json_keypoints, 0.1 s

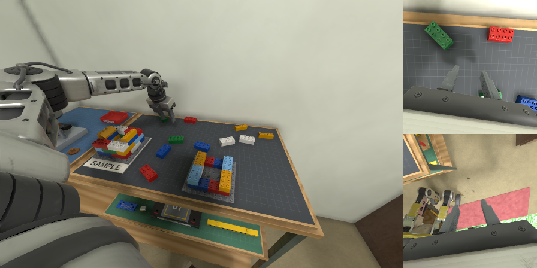R 343 -320 184, 0 0 -100, 33 -94 0, 48. L 505 499 77, 29 5 -96, 17 -99 0, 48. Base. Camera 113 48 405, 67 44 -59, 55 -84 0
{"right": {"points": [342.8, -320.0, 303.9, 331.7, -288.0, 183.8, 354.4, -352.5, 184.0]}, "left": {"points": [470.2, 492.7, 191.5, 510.9, 465.1, 76.9, 499.3, 532.4, 76.9]}, "base": [0.0, 0.0, 0.000]}

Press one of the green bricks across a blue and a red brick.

{"right": {"points": [342.8, -320.2, 304.0, 331.7, -288.2, 183.9, 354.4, -352.7, 184.0]}, "left": {"points": [489.7, 513.5, 188.4, 540.5, 502.9, 74.9, 507.6, 562.8, 75.2]}}
